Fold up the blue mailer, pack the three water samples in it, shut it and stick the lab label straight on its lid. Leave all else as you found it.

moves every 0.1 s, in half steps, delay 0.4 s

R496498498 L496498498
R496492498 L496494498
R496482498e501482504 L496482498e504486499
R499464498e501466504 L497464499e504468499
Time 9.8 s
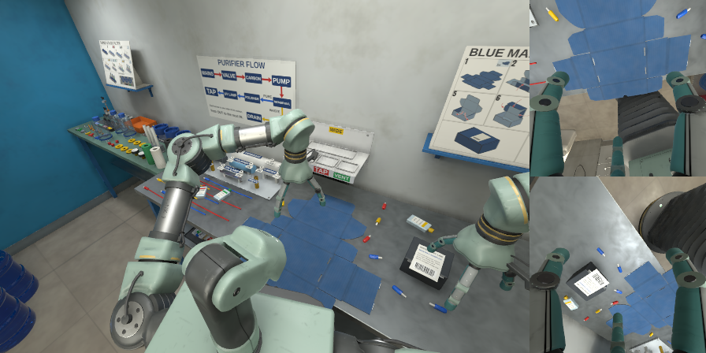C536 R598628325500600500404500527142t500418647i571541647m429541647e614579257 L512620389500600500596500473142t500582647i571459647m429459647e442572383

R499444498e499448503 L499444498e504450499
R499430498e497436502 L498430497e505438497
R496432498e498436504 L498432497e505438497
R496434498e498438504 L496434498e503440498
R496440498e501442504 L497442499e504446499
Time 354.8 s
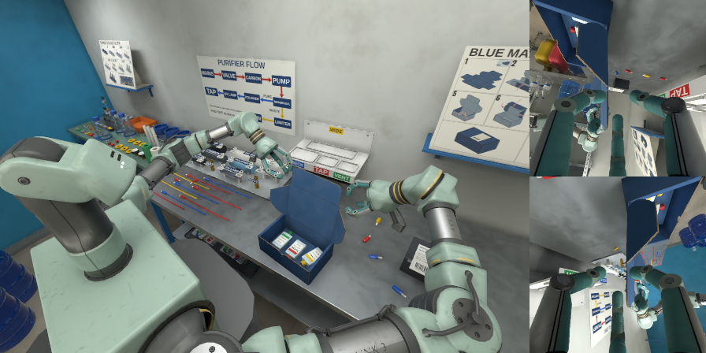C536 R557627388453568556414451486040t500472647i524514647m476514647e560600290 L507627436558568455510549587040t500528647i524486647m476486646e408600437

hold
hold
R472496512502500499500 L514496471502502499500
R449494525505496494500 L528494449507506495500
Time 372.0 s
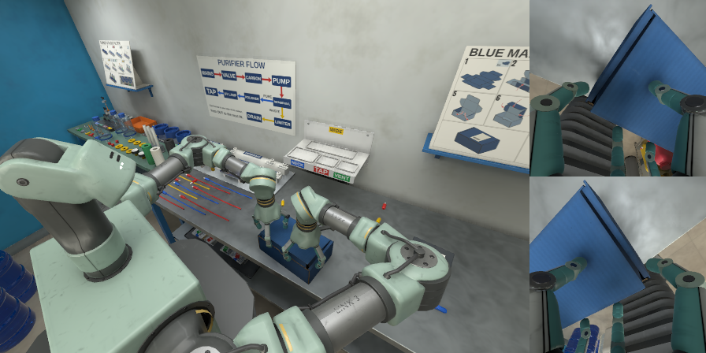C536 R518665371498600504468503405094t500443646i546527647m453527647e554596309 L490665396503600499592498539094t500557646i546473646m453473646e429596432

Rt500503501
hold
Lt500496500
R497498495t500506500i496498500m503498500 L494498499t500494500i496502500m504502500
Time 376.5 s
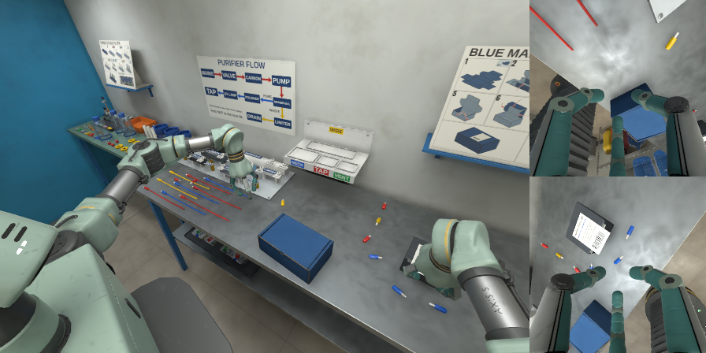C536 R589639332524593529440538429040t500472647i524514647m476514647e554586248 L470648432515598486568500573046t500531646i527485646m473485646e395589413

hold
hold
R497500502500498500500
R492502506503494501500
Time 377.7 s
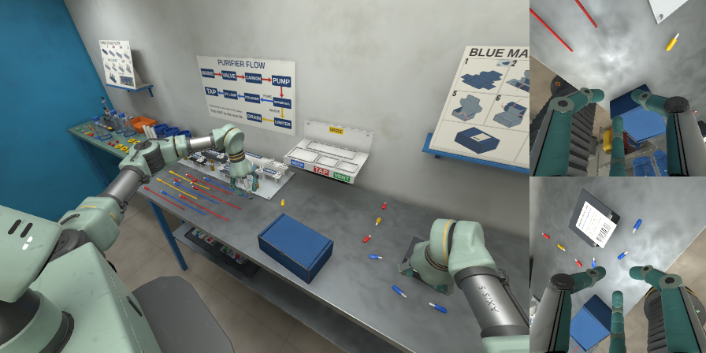C536 R586641336520592533444538426040t500472647i524514647m476514647e554588248 L470648433515598486568500573046t500531646i527485646m473485646e395589413

R424482567552454508500e499538496
R427472567559458508500e499538496
R433460565564464505500e498544494
R445450562570474503500e498546494
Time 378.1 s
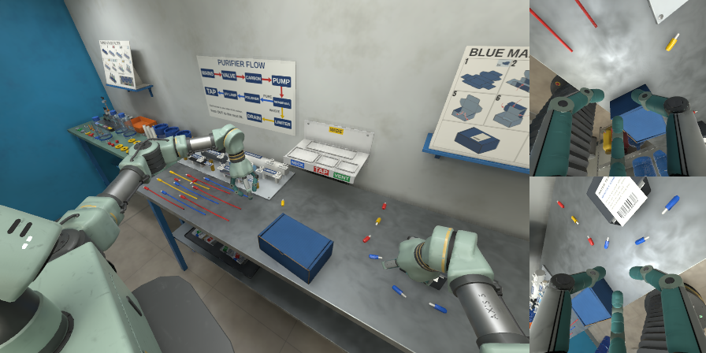C536 R576643345505587550460547421040t500472647i524514647m476514647e554591247 L470648433515598486568500574046t500531646i527485646m473485646e395589413

R461442556570484500500e496550491
R480436548572494499500e495550489
R499436537570506496500e495548489
R521440524566518493500e493550483
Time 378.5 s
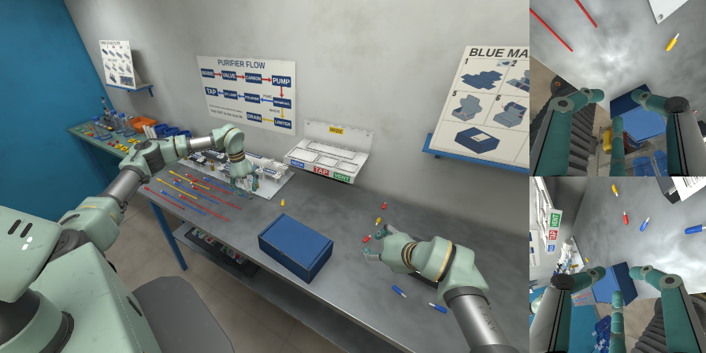C536 R565639357487569572476568431040t500472647i524514647m476514647e554596246 L470648433515598486568500573046t500531646i527485646m473485646e395589413

R542448512558530492500e492550481
R560462500549540490500e491552484
R574478488538548491500
R583496477528552491500
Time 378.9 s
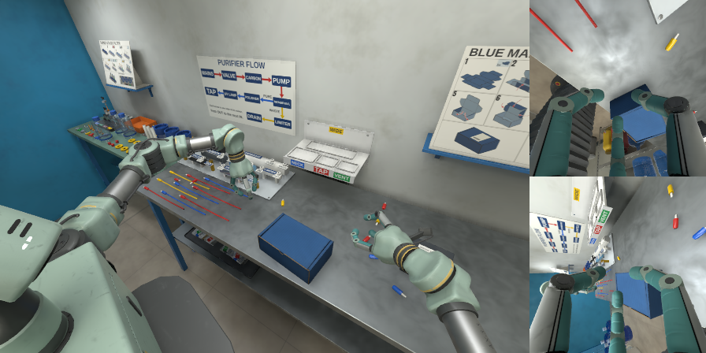C536 R560629366482538591480589459040t500472647i524514647m476514647e554603243 L470648433515598486568500573046t500531646i527485646m473485646e395589413

R587516467516554491500e489546484
R587534457504556492500e488546486
R584550449494554495500e488544486
R577566442483552497500e488538486
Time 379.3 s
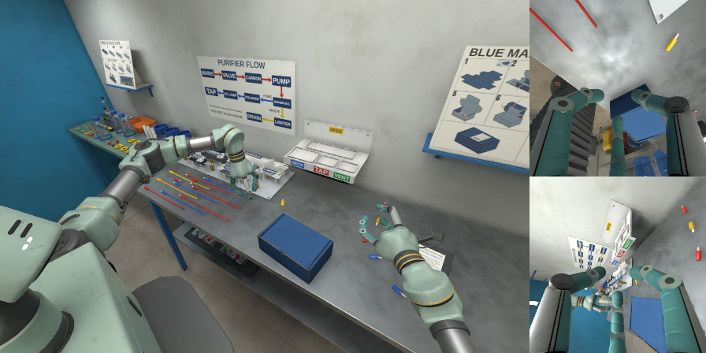C536 R568622367500511599480597489040t500472647i524514647m476514647e553609240 L470648433515598486568500573046t500531646i527485646m473485646e395589413

R567574439477548499500e489534488
R555578438471542500500e490528490
R544580441470536502500e492526491
R532576444468530503500e493522493
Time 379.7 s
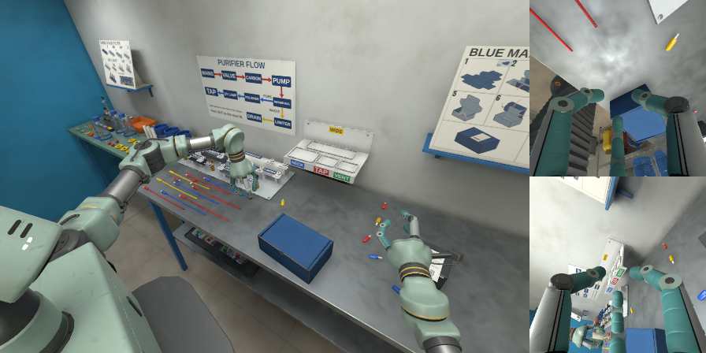C536 R583626362529505596483599500040t500472647i524514647m476514647e551616237 L470648433515598486568500573046t500531646i527485646m473485646e395589413

R522570448471524503500e494518495
R514560454473518504500e494514495
R510548462478514503500e495512496
R506536469482510502500e496512501
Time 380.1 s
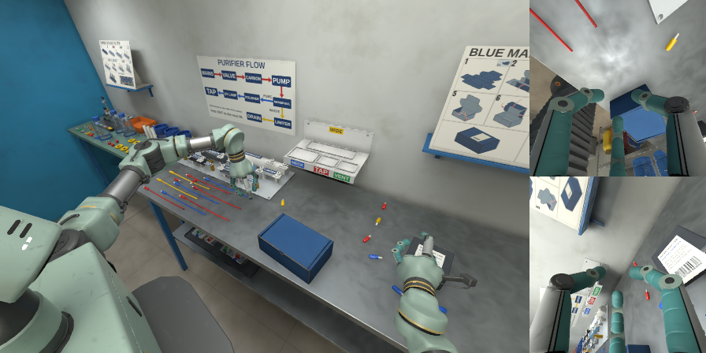C536 R593638352551517585482598491040t500472647i524514647m476514647e550620233 L470648433515598486568500573046t500531646i527485646m473485646e395589413

R502524479487506502500
R501512487
hold
hold
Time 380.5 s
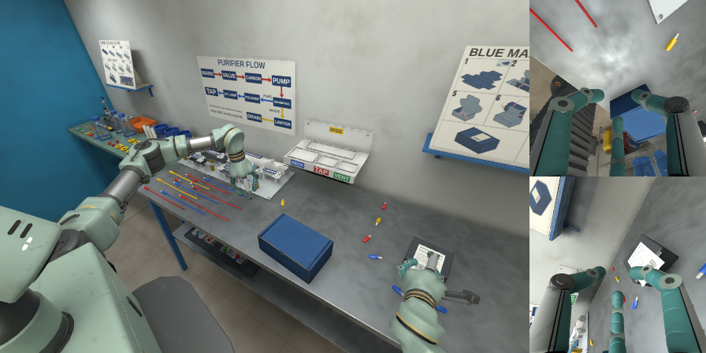C536 R597649345559529575479596479040t500472647i524514647m476514647e548623232 L470648433515598486568500573046t500531646i527485646m473485646e395589413

hold
hold
hold
hold
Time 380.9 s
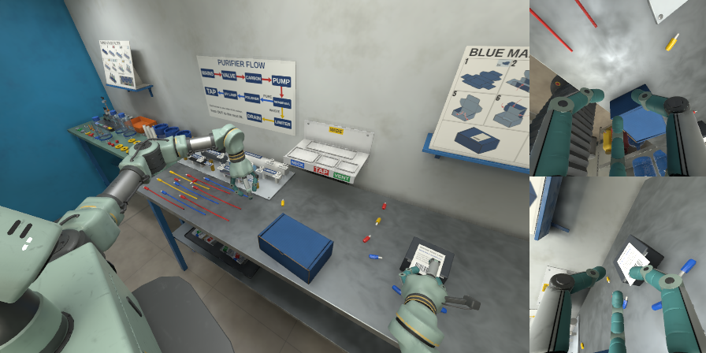C536 R598652342561534572478594474040t500472647i524514647m476514647e548624231 L470648433515598486568500573046t500531646i527485646m473485646e396589413

R497496499
R497494499
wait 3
R506524505
R514552513
R520576518
R522584521
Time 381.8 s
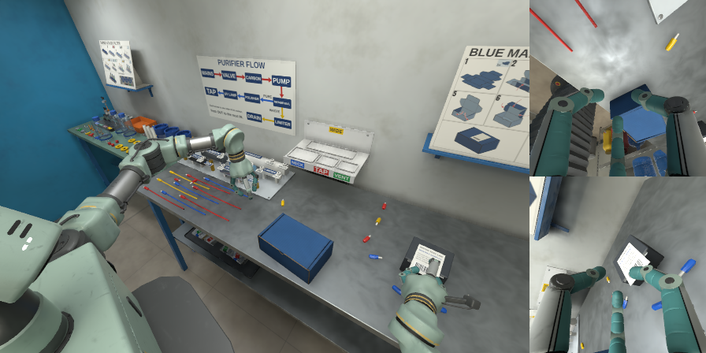C536 R598652342561534572478594474040t500472647i524514647m476514647e548624231 L470648433515598486568500573046t500531646i527485646m473485646e396589413

R528578530
R532570536
R529546536
R525528529
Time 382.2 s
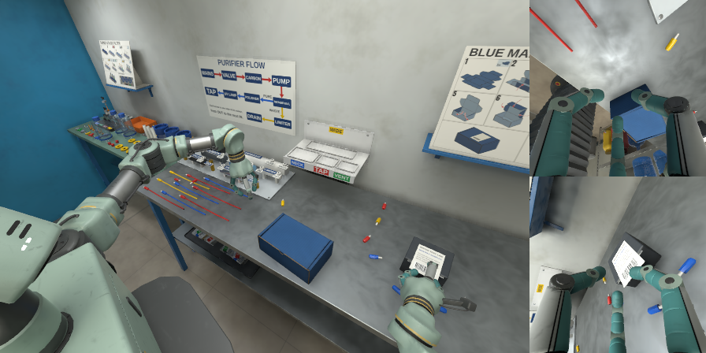C536 R599658344561534572478594474040t500472647i524514647m476514647e547627234 L470648433515598486568500574046t500531646i527485646m473485646e396589413

R519512524
R515506519
R509502513
hold
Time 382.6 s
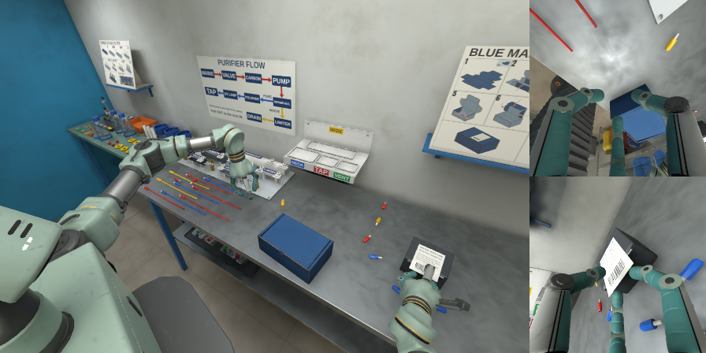C536 R604670349561534572478594474040t500472647i524514647m476514647e545633242 L470648433515598486568500573046t500531646i527485646m473485646e396589413

hold
hold
hold
Rt500505500i496498500m505498500
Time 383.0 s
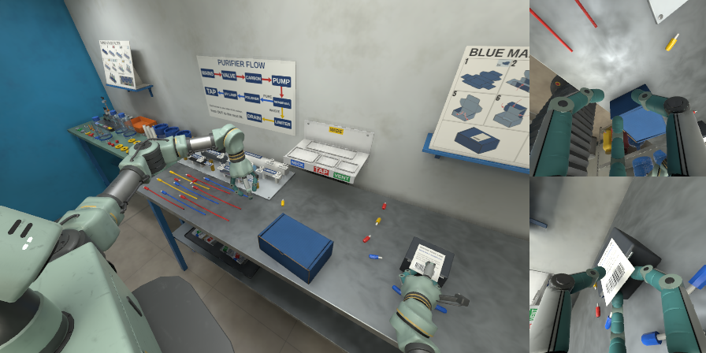C536 R607672353561534572478594474040t500472647i524514647m476514647e544633247 L470648433515598486568500573046t500531646i527485646m473485646e395589413

Rt500506500m505497500
Rt500506500i496498500m505497500
Rt500506500i496497500m505497500
Rt500506500i496497500m505497500
Rt500506500i496498500m505497500
Rt500506500i495498500m505497500
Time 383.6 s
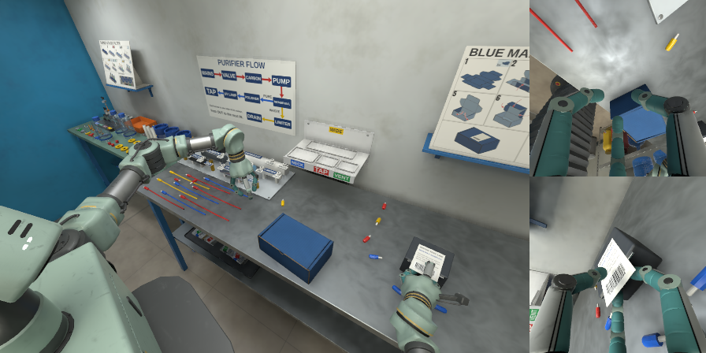C536 R607672353561534572478594474034t500475647i522513647m478512647e544633248 L470648433515598486568500573046t500531646i527485646m473485646e395589413

Rt500506500i495498500m505497500
Rt500506500i496497500m506497500
Rt500506500i496497500m506497500
Rt500506499i496497500m506497499
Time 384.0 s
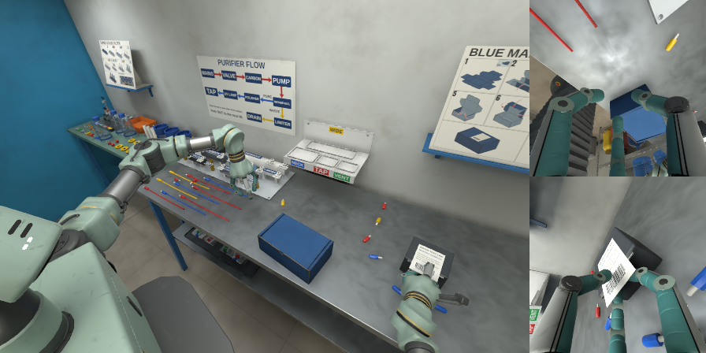C536 R607672353561534572478594474022t500482647i518510647m484509647e544633248 L470648433515598486568500573046t500531646i527485646m473485646e395589413

Rt500506499i495497500m506497499
Rt500501499i495497500m506496499
Rt500502499i498499499m502498499
Rt500505497i495497496m506495496
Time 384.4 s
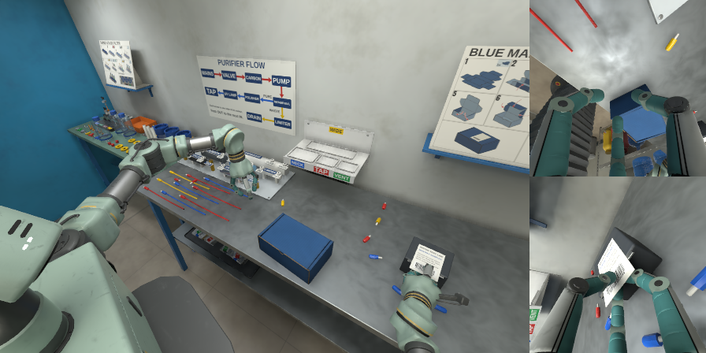C536 R607672353561534572478594474009t500489647i513507647m490506647e544633248 L470648433515598486568500573046t500531646i527485646m473485646e395589413

Rt500509495i492495494m509494493
Rt500511494i490494493m511493492
Rt500510495
hold
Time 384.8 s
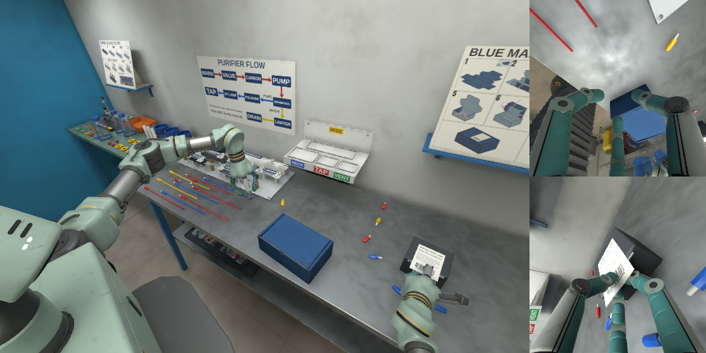C536 R607672353561534572478594474003t500490647i509505647m494505648e544633248 L470648433515598486568500573046t500531646i527485646m473485646e395589413

Ri492495495
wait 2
R501486497
R502476499
R504468502
R505462504
R503464505
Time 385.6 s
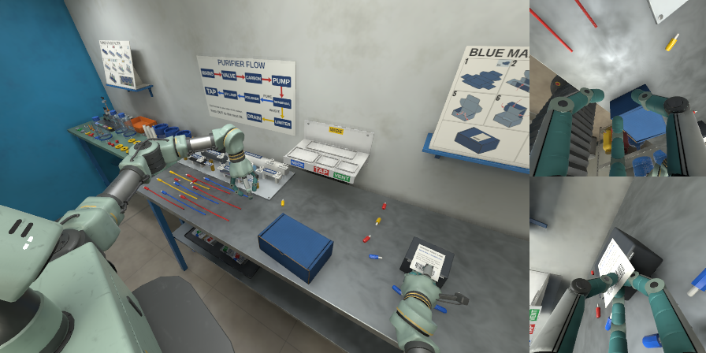C536 R608672354561534572478594474000t500492647i507505645m495505646e544634248 L470648433515598486568500573046t500531646i527485646m473485646e395589413

hold
hold
R500482500
Rm509483492
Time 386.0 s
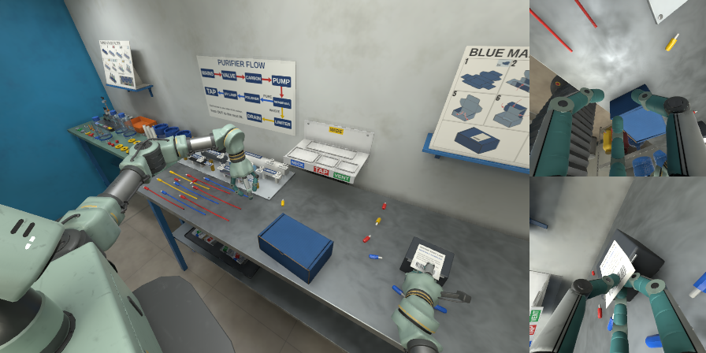C536 R608670354561535571477594473002t500495645i506507645m495510647e545631248 L470648433515598486568500573046t500531646i527485646m473485646e395589413

R496486498
R496488498
hold
hold
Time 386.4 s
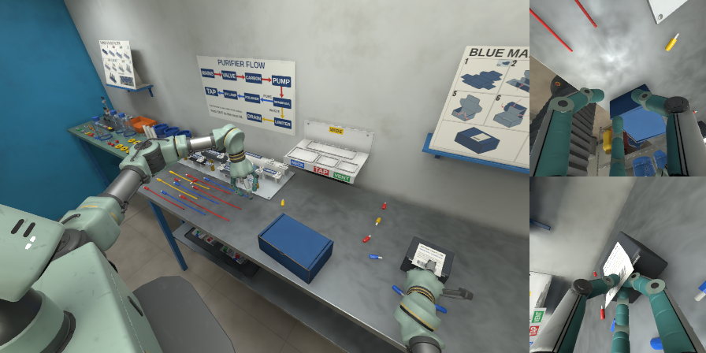C536 R609668354561535571477594474003t500495645i506507645m495513648e546630248 L470648433515598486568500573046t500531646i527485646m473485646e395589413

Ri493494495m508481491
R496488498
hold
R495488496
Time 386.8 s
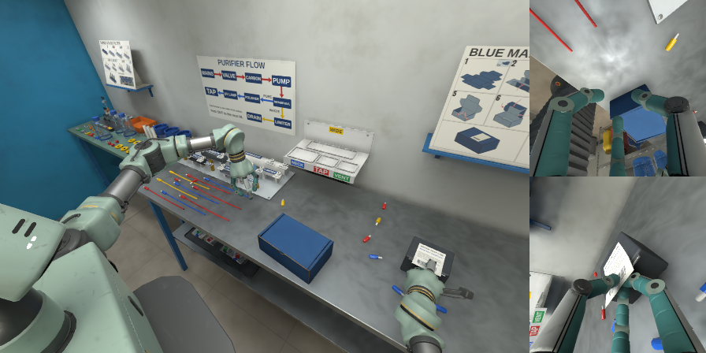C536 R609667354561535571477594474003t500495645i506507645m495513648e546629248 L470648433515598486568500573046t500531646i527485646m473485646e395589413

hold
R495490496
Rm508480491
hold
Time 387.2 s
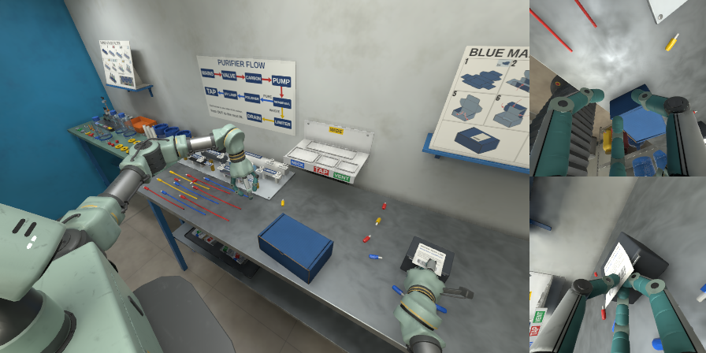C536 R609667355561535572477594474003t500495645i506507645m495513648e546629248 L470648433515598486568500573046t500531646i527485646m473485646e395589413

hold
R495496496
R493500493i492495496m507480491
R492506491
R490508490
R489508491
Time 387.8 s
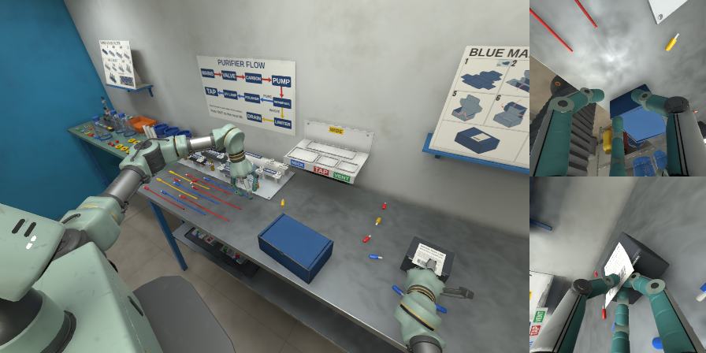C536 R608667354561535572477594474003t500495645i506507645m495513648e546629248 L470648433515598486568500573046t500531646i527485646m473485646e395589413

R489506491
R489500491
R489494491
R492486491
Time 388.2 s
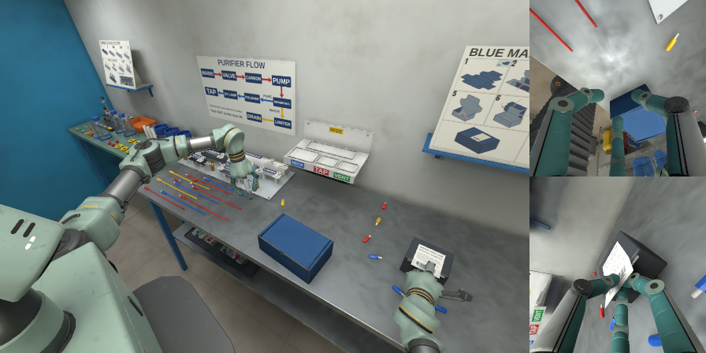C536 R608669353561535571477594474002t500495645i506507645m495512647e546630247 L470648433515598486568500573046t500531646i527485646m473485646e395589413

R493482493
R493480493
R494482495i494496496m508479491
hold
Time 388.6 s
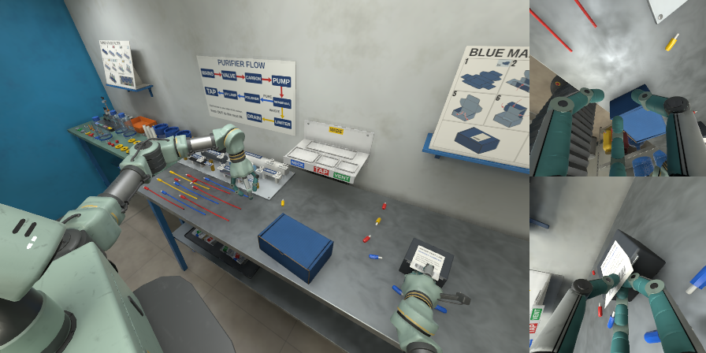C536 R607670353561535571477594474002t500495645i506507645m495512648e545632246 L470649433515598486568500573046t500531646i527485646m473485646e395589413

hold
Ri494492495m511485491
hold
hold
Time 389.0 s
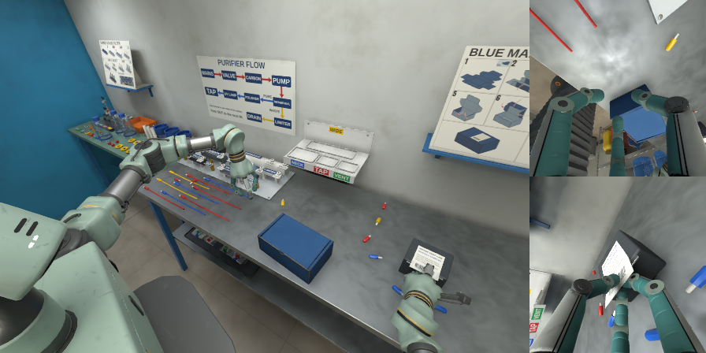C536 R607669352561535571477594474003t500495645i505507645m494512648e546631245 L470648433515598486568500573046t500531646i527485646m473485646e395589413

R498496497
R498502497
R498508497i493493495m510482491
R496510498
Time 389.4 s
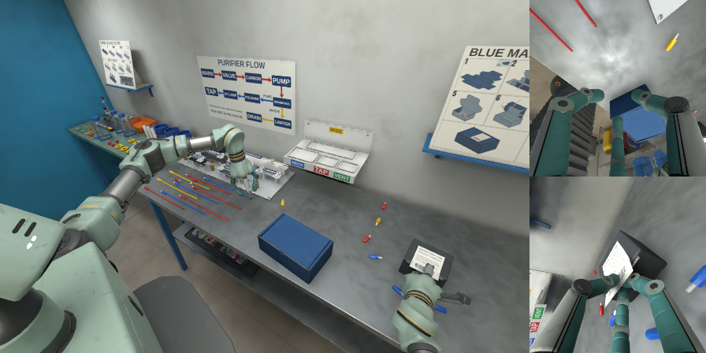C536 R606668352561535571477594474003t500495645i505507645m495514648e546631245 L470648433515598486568500573046t500531646i527485646m473485646e395589413

R497506499m510484492
hold
hold
hold
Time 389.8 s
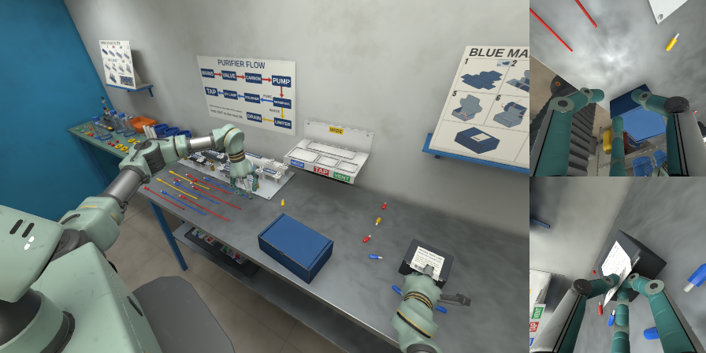C536 R606669352561534572478594474003t500495645i505506645m495513648e545632245 L470648433515598486568500573046t500531646i527485646m473485646e395589413

R498494497
hold
hold
hold
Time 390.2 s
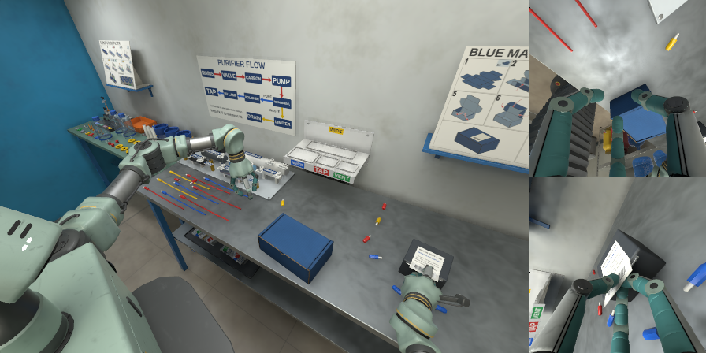C536 R606670352561534572478594474001t500494646i505506645m495511647e545632246 L470648433515598486568500573046t500531646i527485646m473485646e395589413

R496492498
hold
hold
hold
Rm509486492
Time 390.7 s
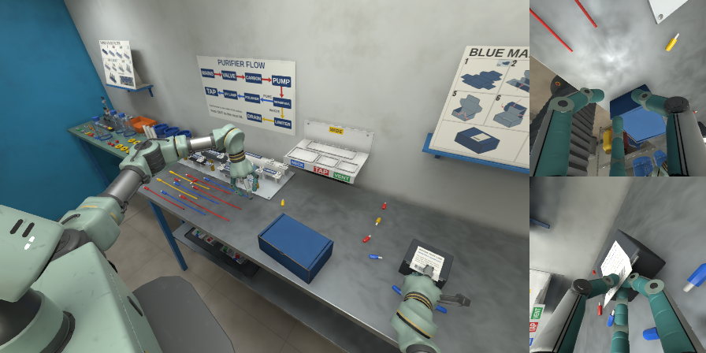C536 R606670352561534572478594474002t500494646i505506645m495512648e545632245 L470649433515598486568500573046t500531646i527485646m473485646e395589413

Ri494494495m508486492
Ri494493495
Ri495493495
R498496497m511489492
Rt500502498i499495497m506492494
Rt500493500i506500500m497497497
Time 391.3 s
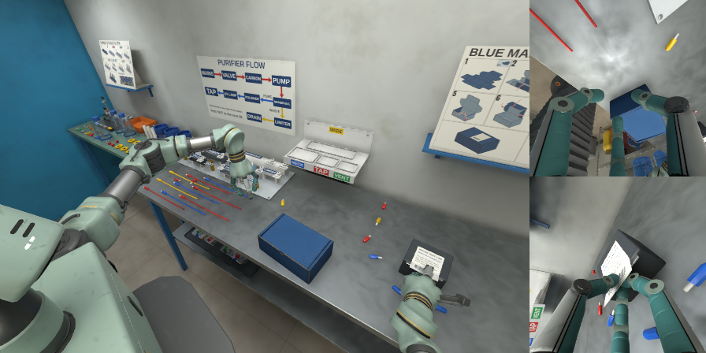C536 R606670352561535572478594474002t500494646i505506645m495512647e545632245 L470648433515598486568500573046t500531646i527485646m473485646e395589413

Rt500487501i512503502m489501499
Rt500486501i513504503m488501500
Ri514505504m488500501
Rt500496501i513504504m491498501
R501500494i512504503m494496500
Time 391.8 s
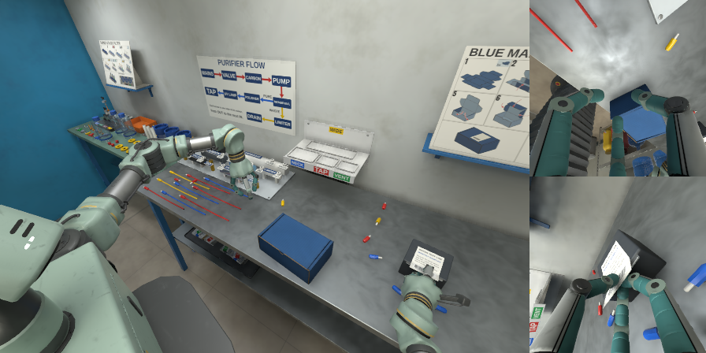C536 R606670352561534572478594474004t500493645i506506644m495513646e545632245 L470648433515598486568500573046t500531646i527485646m473485646e395589413

Ri511503503m496494500
Rt500501500m498492499
Ri510502503m499491499
Rm500491499
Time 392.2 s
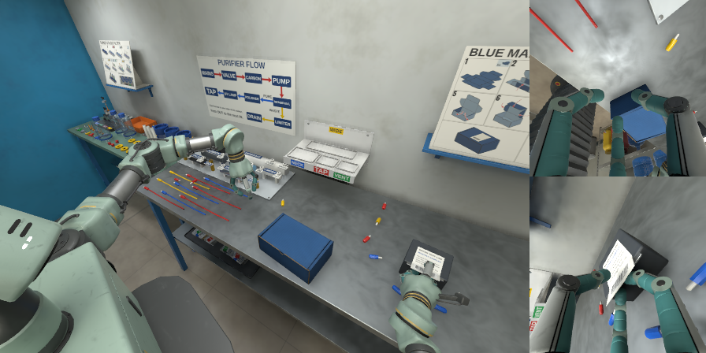C536 R606669352561534572478594474023t500480646i513509645m483515647e545632245 L470648433515598486568500574046t500531646i527485646m473485646e395589413

Rm502491499
Rm503491498
Ri501500501m504491498
Ri496499500m505491497
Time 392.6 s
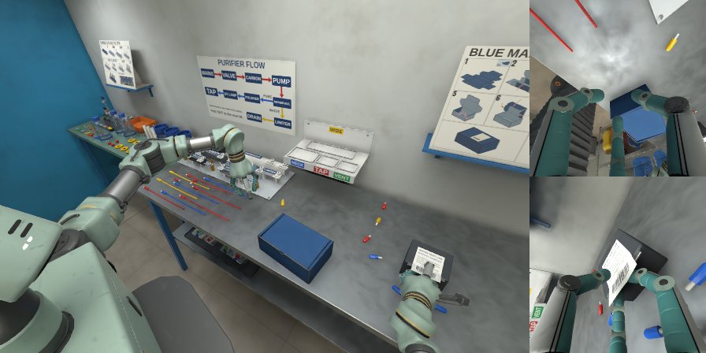C536 R606670352561534572478594474028t500480647i518510646m479513647e545632245 L470648433515598486568500573046t500531646i527485646m473485646e395589413

Ri493498499m505491497
R498498494500498500500i494498498m506491497
R499504488500494500500m506491496
R499504484500492500500i498499499m506491496
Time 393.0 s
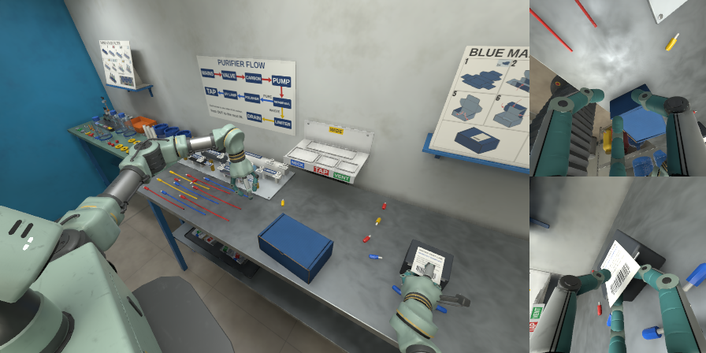C536 R606670352561534571478594474032t500480647i525512648m479512648e545632245 L470648433515598486568500573046t500531646i527485646m473485646e395589413

R499504481500492500500m506491496
R498500482500494500500
R496502488500496500500m500503501
Rm498507502
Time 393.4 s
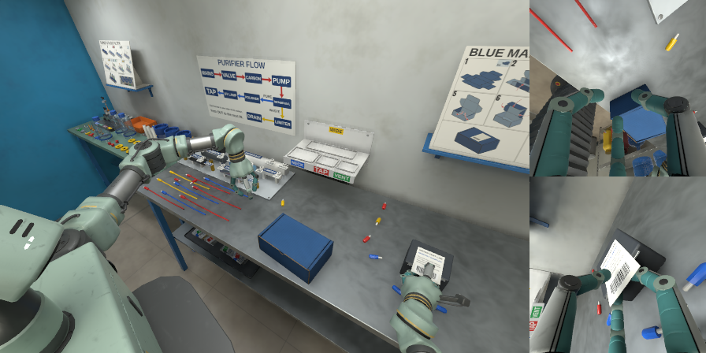C536 R606670352560535572478594473027t500480647i519511647m480510648e545632245 L470648433515598486568500573046t500531646i527485646m473485646e395589413

hold
R499498498
Rm498502501
hold
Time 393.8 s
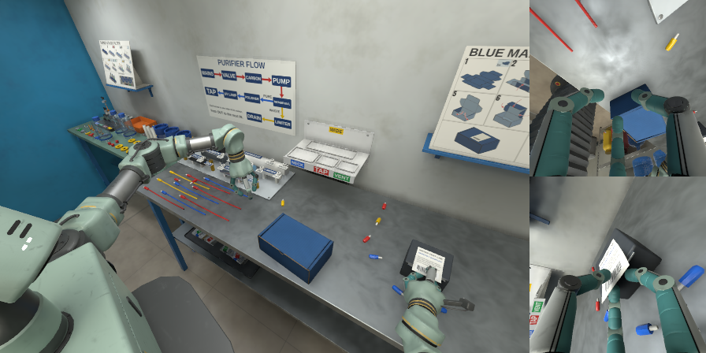C536 R606671349558534574479594472021t500480647i518510647m486503644e546631243 L470648433515598486568500574046t500531646i527485646m473485646e395589413

hold
R499498498
R499500498
R499500498
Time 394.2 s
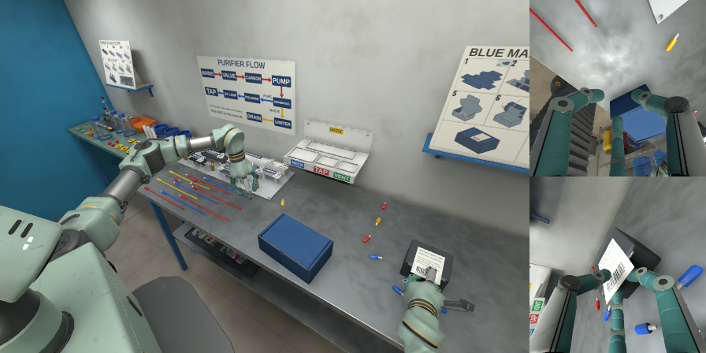C536 R606671349557535574479594472023t500480647i518510647m484509646e546631242 L470648433515598486568500573046t500531646i527485646m473485646e395589413

R499500498
hold
hold
Rt500504500i497498500m503499500
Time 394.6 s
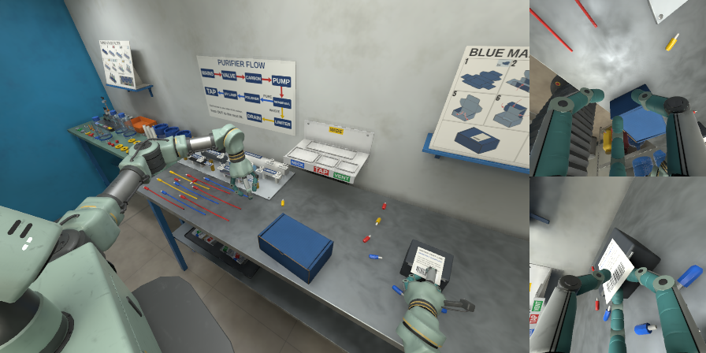C536 R606671349557535574479594472024t500480647i518510647m483510647e546631242 L470648433515598486568500573046t500531646i527485646m473485646e395589413

Rt500506500i495497500m505498500
hold
Rt500506500i495497500m505497500
Rt500506500i495497500m505497500
Rt500506500i495497500
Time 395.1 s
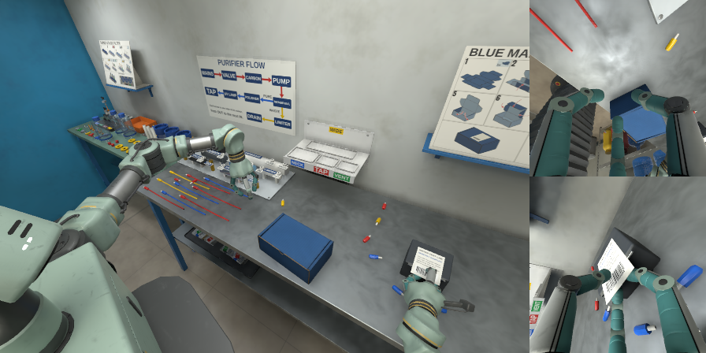C536 R606672349557535574479594472024t500481647i517510647m483510647e545632243 L470648433515598486568500573046t500531646i527485646m473485646e395589413

Rt500506500i495497500m505497500
Rt500502500i495497500m505497500
Rt500500499i499499499m505497499
Rt500504498i497498498m503498498
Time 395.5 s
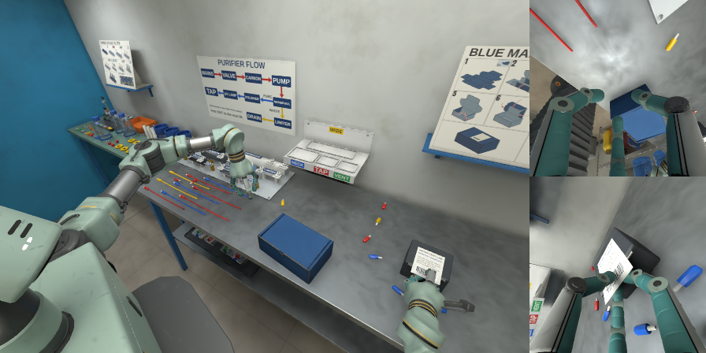C536 R606672349557535574479594472010t500488647i512507647m488507647e545632243 L470648433515598486568500573046t500531646i527485646m473485646e395589413

Rt500508497i493496496m506496496
Rt500511495i490494494m510494493
Rt500512495i488492493m511493493
Rt500511494
